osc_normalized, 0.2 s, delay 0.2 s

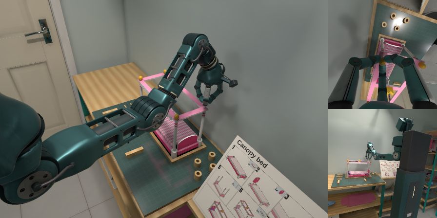R 675 138 275, -1 0 -100, -96 28 1, 11, tips 0 -13 150, 11 7 150, -13 7 151. Base. Camera 170 -379 790, 41 67 -62, 86 -51 2

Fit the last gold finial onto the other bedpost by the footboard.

[0.002, 0.000, -0.002, 0.000, 0.000, 0.000, 1.00, 0.000, 0.000, 0.000, -0.006, 0.000, 0.000, 0.000, 0.000, 0.000, 0.000, 0.000, 0.000]
